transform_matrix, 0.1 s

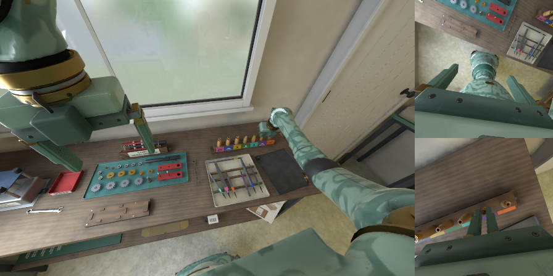R 588 -504 782, 35 -10 -93, -27 -96 0, 12. L 335 89 1157, 1 -1 -100, 0 -100 1, 110. Base. Camera 147 -21 1351, 66 -21 -72, -30 -95 0
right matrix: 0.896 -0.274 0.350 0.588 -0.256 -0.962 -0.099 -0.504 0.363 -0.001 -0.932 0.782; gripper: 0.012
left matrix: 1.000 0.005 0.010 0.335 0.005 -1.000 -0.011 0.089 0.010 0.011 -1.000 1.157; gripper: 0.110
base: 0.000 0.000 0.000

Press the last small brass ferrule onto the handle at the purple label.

right matrix: 0.908 -0.273 0.317 0.585 -0.258 -0.962 -0.089 -0.504 0.330 -0.001 -0.944 0.758; gripper: 0.000
left matrix: 1.000 0.005 0.007 0.338 0.005 -1.000 -0.008 0.086 0.007 0.008 -1.000 1.156
